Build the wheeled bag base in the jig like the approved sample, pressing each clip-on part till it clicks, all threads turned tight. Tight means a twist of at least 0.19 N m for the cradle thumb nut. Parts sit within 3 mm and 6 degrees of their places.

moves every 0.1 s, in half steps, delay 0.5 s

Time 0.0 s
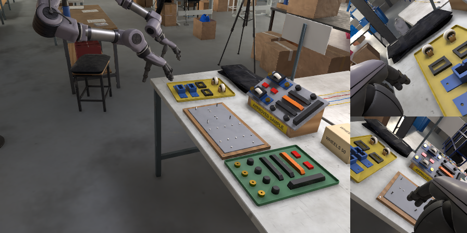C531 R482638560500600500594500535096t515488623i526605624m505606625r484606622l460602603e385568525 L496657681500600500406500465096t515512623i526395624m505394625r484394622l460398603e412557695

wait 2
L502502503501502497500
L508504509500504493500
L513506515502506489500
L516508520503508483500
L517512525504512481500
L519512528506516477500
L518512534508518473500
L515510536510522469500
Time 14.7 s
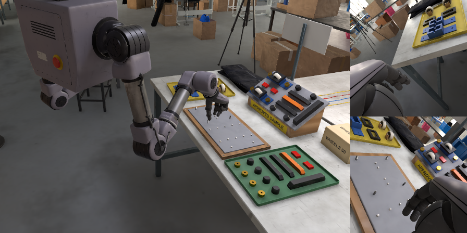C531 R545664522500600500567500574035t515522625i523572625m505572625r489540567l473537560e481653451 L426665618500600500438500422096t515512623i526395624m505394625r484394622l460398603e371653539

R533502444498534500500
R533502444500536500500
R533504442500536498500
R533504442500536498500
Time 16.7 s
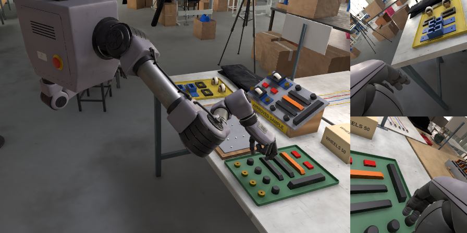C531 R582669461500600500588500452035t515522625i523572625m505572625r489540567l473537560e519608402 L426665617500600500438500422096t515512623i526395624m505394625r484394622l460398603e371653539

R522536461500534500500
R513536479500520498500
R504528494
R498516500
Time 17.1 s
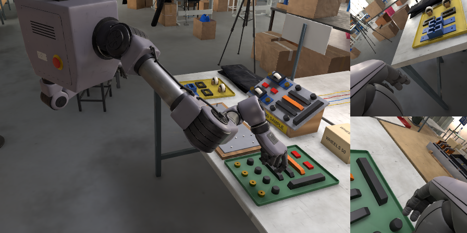C531 R589673450500600500572500431035t515522625i523572625m505572625r489540567l473537560e522605403 L426665617500600500438500422096t515512623i526395624m505394625r484394622l460398603e371653539

hold
R502500500500500500500
hold
R500504500
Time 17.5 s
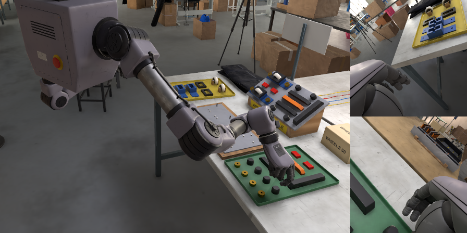C531 R594680443500600500558500418035t515522625i523572625m505572625r489540567l473537560e518616408 L426665618500600500438500422096t515512623i526395624m505394625r484394622l460398603e371653539

R504518500
R508536500
R506542502
R502540502t500502500i500499500m500498500
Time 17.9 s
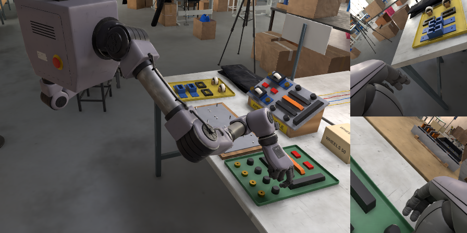C531 R594681443500600500558500418035t515522625i523572625m505572625r489540567l473537560e517619410 L426665617500600500438500422096t515512623i526395624m505394625r484394622l460398603e371653539

R500528500t500506500i500495500m500495500
R500518500
R500510500t500505500i500495500m500495500
Rt500505500i500495500m500495500
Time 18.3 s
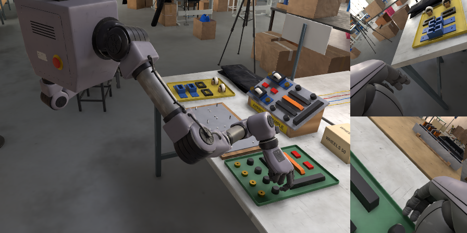C531 R595686443500600500558500418035t515522625i523572625m505572625r489540567l473537560e515623413 L426665617500600500438500422096t515512623i526395624m505394625r484394622l460398603e371653539

Rt500505500i500495500m500495500
Rt500500499i500495500m500501500
Rt500504499i500499500m500498499r500500499
Rt501512496i500496498m500494497r500500498l500501498
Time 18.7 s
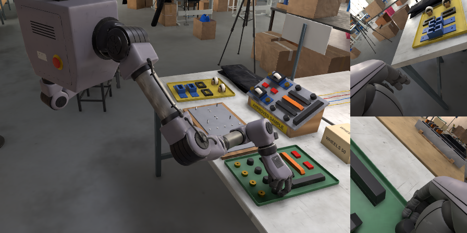C531 R595692443500600500558500418026t515527625i522568625m505567625r489540567l473537560e513628417 L426665617500600500438500422096t515512623i526395624m505394625r484394622l460398603e371653539

R500498500t501517495i500495498m500492497r500500497l500500497
R500486500t501516496i500494498r500500497
R498472502t501514496r500500497l500500498
R487456521500496500500i499493498m500492497r500500497l500500498
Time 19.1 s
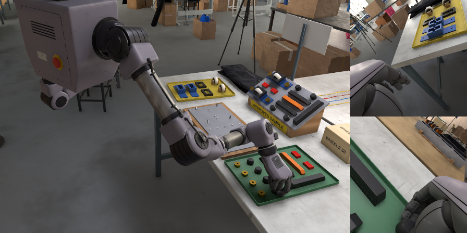C531 R595692443500600500558500418023t515527625i522564626m505566626r489540567l473537560e513629417 L426665617500600500438500422096t515512623i526395624m505394625r484394622l460398603e371653539

R474446545500494500500t501514496r500500497l500500498
R463454568500492502500t502516496i499492498m500491497r500500497l500500498
R456464584500490502500t502518495m500490497r500501497l500500498
R451474591500490500500t502520494i499491497m500489496r500501497l500501498
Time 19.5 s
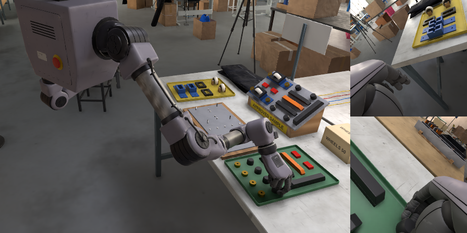C531 R595690443500600500558500418020t515530624i522564625m505566625r489540563l473537557e513628417 L426665618500600500438500422096t515512623i526395624m505394625r484394622l460398603e371653539

R449482593500492500500l500501498
R449486593500492500500r500501498l500501498
R451490593500490500500
R451492593500490502500
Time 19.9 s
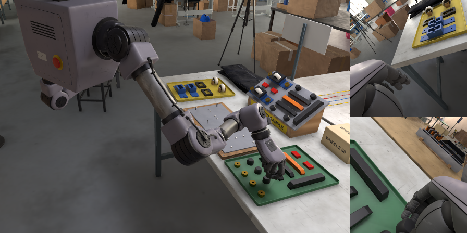C531 R590681452500600500561500421020t515530624i522564625m505565625r489540560l473537555e514627415 L426665617500600500438500422096t515512623i526395624m505394625r484394622l460398603e371653539

R449494593500490502500r500501499l500501499
R449498595500490500500
R449502593500492500500
R449506593500492500500
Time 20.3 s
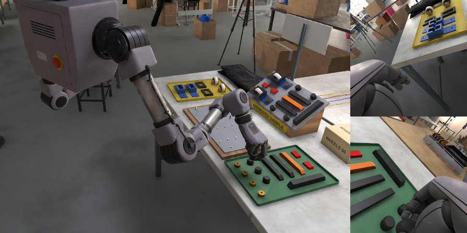C531 R577676474501600500567500426020t515530624i522564625m505565625r488541557l473539552e505641432 L426665618500600500438500422096t515512623i526395624m505394625r484394622l460398603e371653539

R450512589500490500500
R456524576500492500500
R465534562502494500500
R482534535502496500500
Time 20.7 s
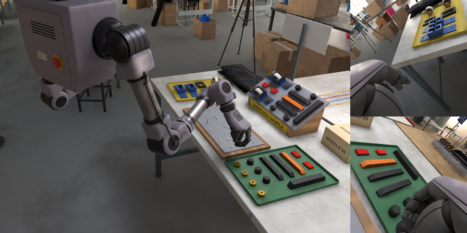C531 R566675494500600500572500431020t515530624i522564625m505565625r488543556l472539551e493650454 L426665617500600500438500422096t515512623i526395624m505394625r484394622l460398603e371653539

R495526510
R500516498
hold
hold
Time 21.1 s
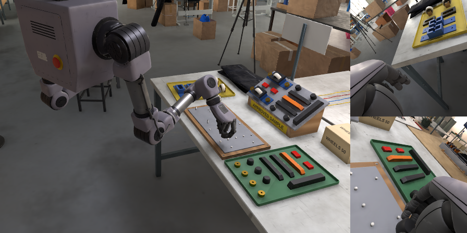C531 R556679512500600499576500435020t515530624i522564625m505565625r488543556l472539551e479652474 L426665618500600500438500422096t515512623i526395624m505394625r484394622l460398603e371653539

hold
R502508500496500502500
R502518502494500502500
R502520502
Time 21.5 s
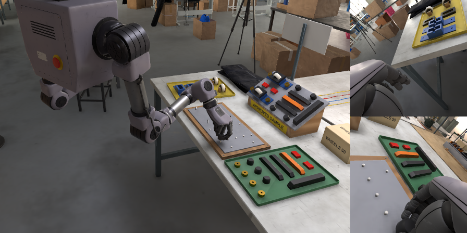C531 R554683514500600500577500436020t515530624i522564625m505565625r488543556l472539551e476652477 L426665617500600500438500422096t515512623i526395624m505394625r484394622l460398603e371653539

R500518502
R500512500
hold
hold
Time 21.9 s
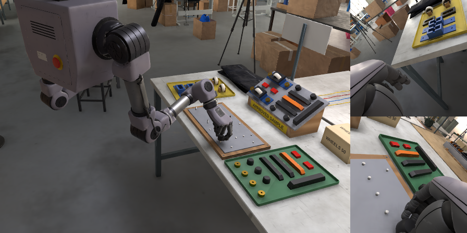C531 R554685514499600498577500436020t515530624i522564625m505565625r488543556l472539551e476652477 L426665617500600500438500422096t515512623i526395624m505394625r484394622l460398603e371653539

hold
R496506498t504531487i499485495m500484493r500500501
R494514498t506544477i498478491m500477489
R490524497t506544476i498477491m500477488l500501500
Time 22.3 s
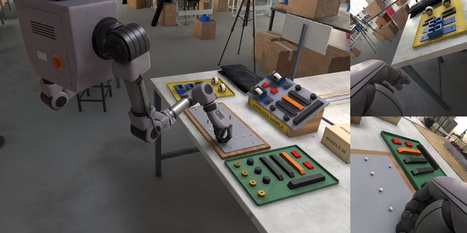C531 R555688515499600498577499436020t515530624i522563625m505565625r488543556l472539551e476652477 L426665617500600500438500422096t515512623i526395624m505394625r484394622l460398603e371653539

R486534495t506544476i498477490m500476488
R486536495t506544475m500477489r500500499
hold
hold
hold
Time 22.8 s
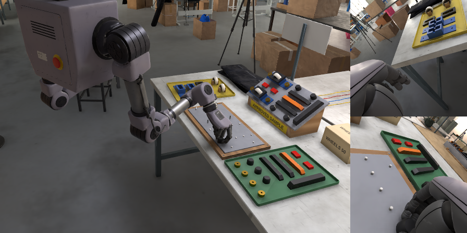C531 R554688514500600498577499436019t515531624i522563625m505565625r488543556l472539551e475652477 L426665618500600500438500422096t515512623i526395624m505394625r484394622l460398603e371653539

R492516496t503524491i499488496m500488495
R498502500t500500501i500499500m500499500
R500500500t500499500i500501500m500501500
R500500500
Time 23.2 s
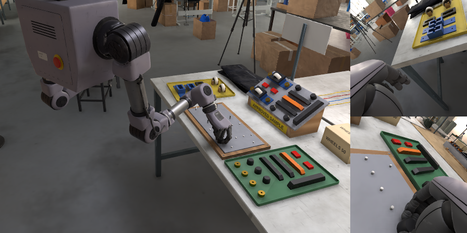C531 R554689515501600498577498436018t515531624i522563624m505565624r488543556l472540551e474652476 L426665618500600500438500422096t515512623i526395624m505394625r484394622l460398603e371653539

R500488500t500500499i500501500
R502474498500498500500i500501500m500501500
R511454483500490500500t500496500i500504500m500504500r500500501
R524444465500482500500m500504500r500499504l500499503
R539448440500478500500t500494500i501507500m500506500r500498506l500499504
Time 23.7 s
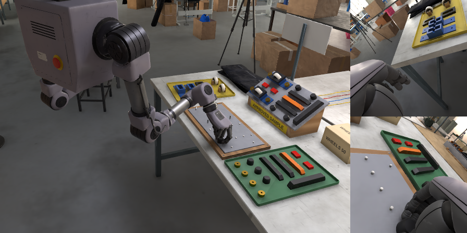C531 R555688514499600498577499436022t515528624i522564625m505566625r488543556l472540551e476652477 L426665617500600500438500422096t515512623i526395624m505394625r484394622l460398603e371653539

R548460425502476500500t500496500i500504500m500503500r500497507l500499504
R552472419502476500500m500501500r500499505l500499504
R554482417500476500500r500500504l500499504
R556490417500476500500r500500503l500499504
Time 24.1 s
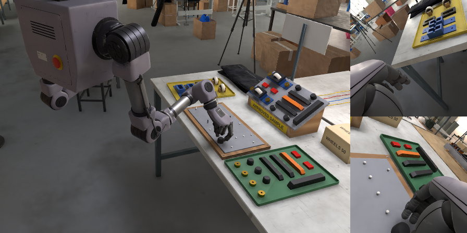C531 R555683513499600498579499438024t515528624i522566625m505568625r488543556l472540551e477652476 L426665618500600500438500422096t515512623i526395624m505394625r484394622l460398603e371653539

R556494417502476498500
R556500413502474498500l500499501
R552508417502476500500
R546522430502478502500
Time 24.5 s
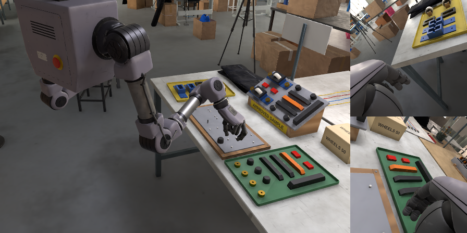C531 R565674499499600499588500453035t515522624i523572625m505573625r489540563l473539555e487652457 L426665617500600500438500422096t515512623i526395624m505394625r484394622l460398603e371653539

R537532446502482500500
R519534471502490500500
R504528492
R500516500
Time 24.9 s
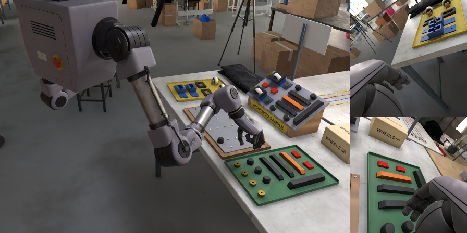C531 R577673481500600499595499470035t515522624i523572625m505572625r489540566l473538559e503639425 L426665617500600500438500422096t515512623i526395624m505394625r484394622l460398603e371653539

hold
hold
hold
R498520502
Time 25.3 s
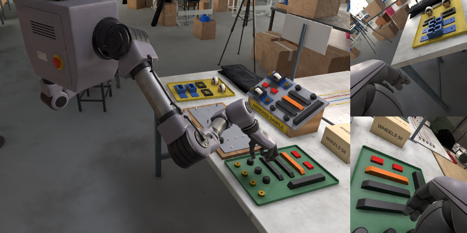C531 R585678469500600500599500483035t515522624i523572625m505572625r489540566l473537559e511622407 L426665617500600500438500422096t515512623i526395624m505394625r484394622l460398603e371653539

R498540502
R498548502
R500542502m500499501
R500530500t500504501i500497501m500496501
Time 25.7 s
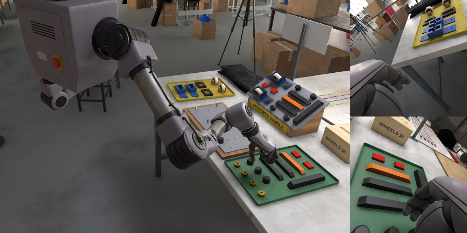C531 R585680469500600500599500483035t515522624i523572625m505572625r489540566l473537559e510624408 L426665617500600500438500422096t515512623i526395624m505394625r484394622l460398603e371653539

R500520500
R500510500i500496500m500494499
Rt500505500i499494500m500494500
Rt500506500i499494500m500494500
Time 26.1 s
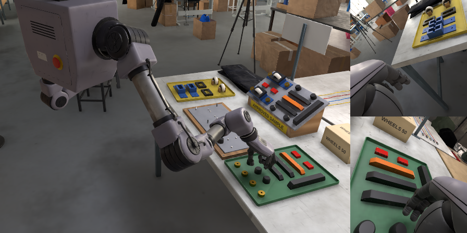C531 R585687469499600500599501483035t515522624i523572625m505572625r489540566l473537559e505630412 L426665618500600500438500422096t515512623i526395624m505394625r484394622l460398603e371653539

Ri500495500m500495500
Rt500500499i499494499m500500499
Rt501508498i500496499m500495498r500500499
R500498500t502517495i499493498m500492497r500500497l500500498
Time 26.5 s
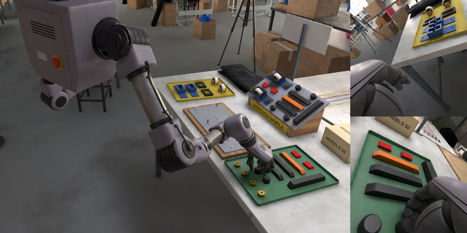C531 R585692469500600500599500483028t515525625i522569626m505568626r489540566l473537559e503633415 L426665617500600500438500422096t515512623i526395624m505394625r484394622l460398603e371653539

R500486500t502521494i499493498m500491497
R498472504500496500500t501516496i499493498m500493498r500500497l500500497
R487458523500486500500m500493497r500500497
R472452545500474500500m500492497l500500498
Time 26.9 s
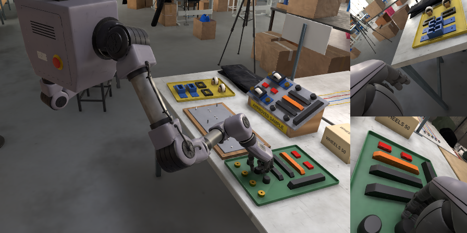C531 R585692470500600500599500483023t515527625i522564626m505564626r489540566l473537559e503634415 L426665617500600500438500422096t515512623i526395624m505394625r484394622l460398603e371653539

R461458566500466500500r500500497l500500498
R454466580500464500500
R452474587500464500500r500501497l500501498
R450480587500464500500
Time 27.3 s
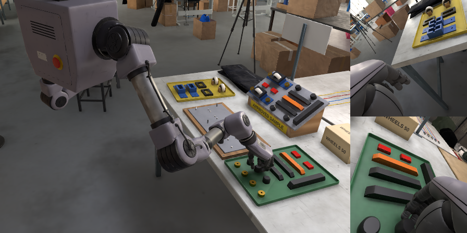C531 R585689470500600500599500484020t515528624i522564626m505564626r489540563l473537557e504632413 L426665618500600500438500422096t515512623i526395624m505394625r484394622l460398603e371653539

R450486587500464500500r500501498l500501498
R450488589500464500500
R450490589502464502500r500501499l500501498
R451492589502462502500
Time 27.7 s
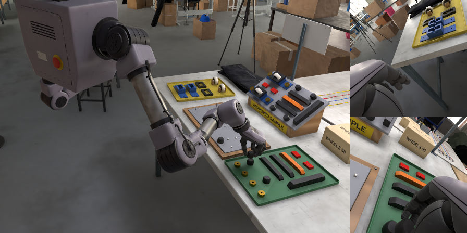C531 R577680483500600500600500507021t515528624i522563626m505564626r489540560l473537555e502634415 L426665617500600500438500422096t515512623i526395624m505394625r484394622l460398603e371653539

R450496587500464500500
R450500587500464500500r500501499l500501499
R449504589500464500500
R452508585500464500500
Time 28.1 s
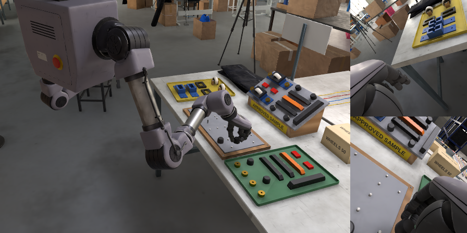C531 R566677501501600499595500533021t515528625i522563626m505564626r488541557l473539553e493646431 L426665617500600500438500422096t515512623i526395624m505394625r484394622l460398603e371653539

R458520572500466500500
R465532560502470500500
R482534533502484502500t502516496
R495528510t501515496
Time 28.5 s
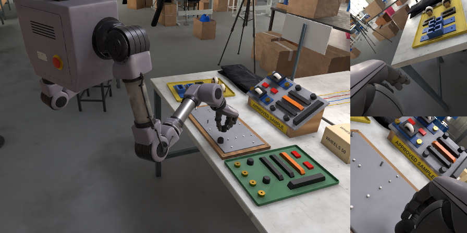C531 R555676520500600500582500557021t515528624i522563626m505564626r488542556l472540551e482653451 L426665617500600500438500422096t515512623i526395624m505394625r484394622l460398603e371653539

R500514498500500500500
hold
R500500500
hold
